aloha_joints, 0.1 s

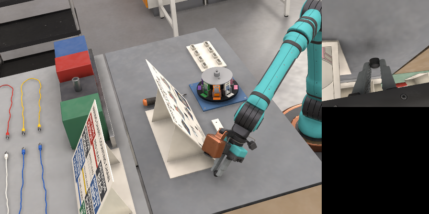R joints -53 11 98 -22 32 32, 600 638 903, 54 38 -75, -58 82 0, 19. Camera 632 1678 2041, 10 -78 -62, -99 -3 -12
[-0.923, 0.193, 1.718, -0.388, 0.566, 0.564, 0.17]

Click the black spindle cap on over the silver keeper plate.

[-0.915, 0.156, 1.648, -0.334, 0.668, 0.499, 0.00]
